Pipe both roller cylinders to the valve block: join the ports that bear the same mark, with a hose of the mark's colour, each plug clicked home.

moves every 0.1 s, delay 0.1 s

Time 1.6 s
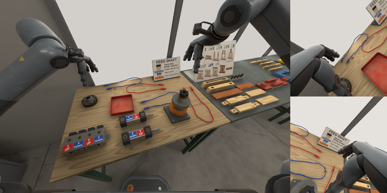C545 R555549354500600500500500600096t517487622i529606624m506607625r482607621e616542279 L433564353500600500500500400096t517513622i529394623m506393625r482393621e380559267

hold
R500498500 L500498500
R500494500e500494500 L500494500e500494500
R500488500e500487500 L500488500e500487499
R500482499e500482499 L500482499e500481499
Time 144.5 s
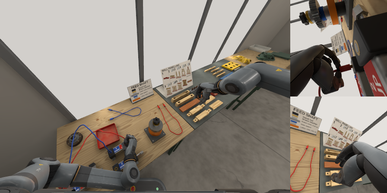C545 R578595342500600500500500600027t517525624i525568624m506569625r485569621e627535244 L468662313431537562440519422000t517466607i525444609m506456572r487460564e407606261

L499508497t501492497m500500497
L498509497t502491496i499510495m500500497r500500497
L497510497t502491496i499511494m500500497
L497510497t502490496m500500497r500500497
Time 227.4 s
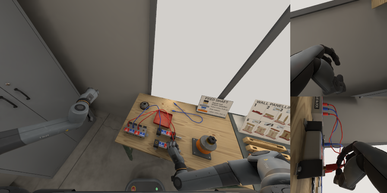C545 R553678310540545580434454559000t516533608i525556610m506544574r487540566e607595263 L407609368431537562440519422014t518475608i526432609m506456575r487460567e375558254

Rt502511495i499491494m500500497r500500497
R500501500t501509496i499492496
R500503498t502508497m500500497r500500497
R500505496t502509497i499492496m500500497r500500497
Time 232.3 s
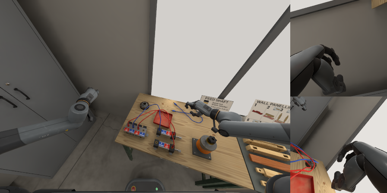C545 R575629349462581545448441562015t517525608i526567609m506544575r487540566e626539257 L407609368431537562440519422014t518475608i526432609m506456575r487460567e375558253

R484506525496496496500e496515516
R480507531495497496500e495521519
R477506538495499496500e491525523
R476505543495502497500e488530526
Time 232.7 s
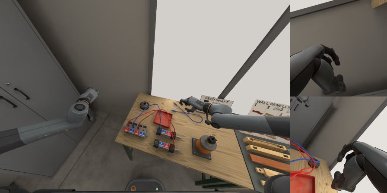C545 R569632359464585538442448562015t517525608i526567609m506544575r487540566e624546265 L407609368431537562440519422014t518475608i526432609m506456575r487460567e375558254

R475503548495505497500e485534525
R479501551495510498500e483537521
R486500552494515501500
R495501550493520503500e478546513
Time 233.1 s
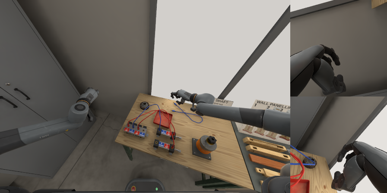C545 R558634379470590532445456571015t517525608i526567609m506544575r487540566e618559276 L407609368431538562440519422014t518475608i526432609m506456575r487460567e375558253

R505504546492525505500e475550508
R517512538490529508500
R527520528488531509500
R533529516486533510500e472544497
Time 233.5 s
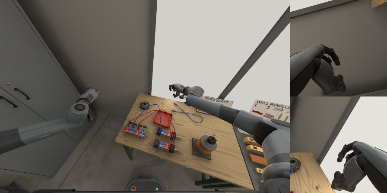C545 R560636399473592530476464590015t517525608i526567609m506544575r487540566e607577281 L407609367431538562440519422014t518475608i526432609m506456575r487460567e375558253

R536537505486533510500e472541493
R536543494485531510500e474534492
R532544486486527509500e477527492
R527542482487523507500e480522492
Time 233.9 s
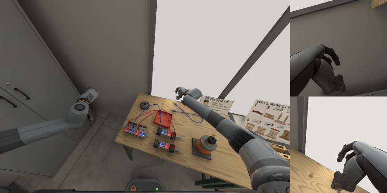C545 R574651402470593522525485596015t517525608i526567609m506544575r487540566e596593280 L407609367431538562440519422014t518475608i526432609m506456575r487460567e375558253

R520535481489519505500e484517494
R513525485492513503500e489511495
R507514491495507502500
R502505497
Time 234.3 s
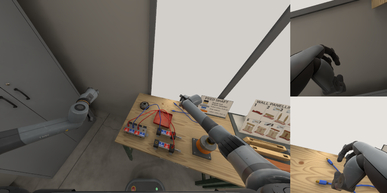C545 R583666394467593515552504585015t517525608i526567609m506544575r487540566e589600277 L407609368431537562440519422014t518475608i526432609m506456575r487460567e375558253

hold
hold
R500499500
hold
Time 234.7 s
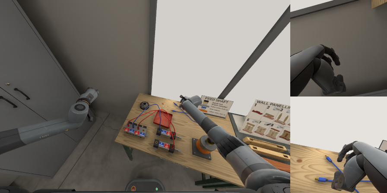C545 R583668393467593515554506584015t517525608i526567609m506544575r487540566e588601277 L407609368431538562440519422014t518475608i526432609m506456575r487460567e375558253

hold
R500499500
hold
hold
hold
